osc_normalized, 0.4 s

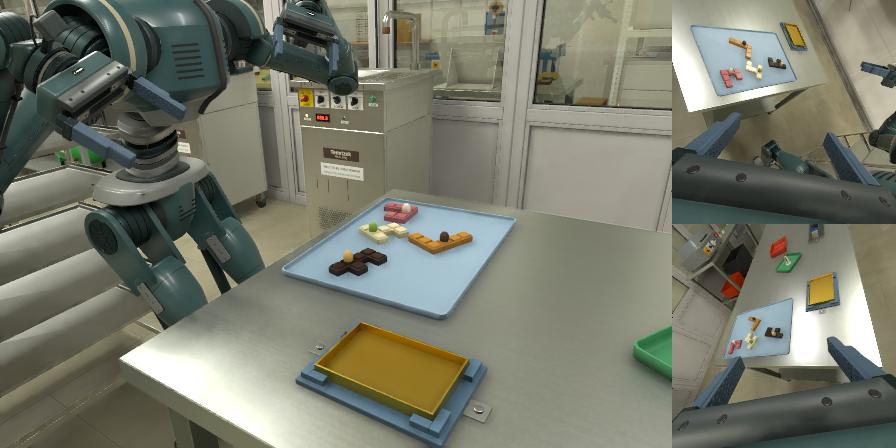R 315 -390 242, 79 23 -57, 7 -95 -29, 110. L 319 74 287, 27 -68 -68, -70 -62 35, 110. Base. Camera 775 -875 366, -37 85 -39, 93 38 -5

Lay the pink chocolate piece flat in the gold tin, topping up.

[0.000, 0.000, 0.000, 0.000, 0.000, 0.000, -1.00, 0.000, 0.000, 0.000, 0.000, 0.000, 0.000, -1.00, 0.012, -0.396, 0.073]
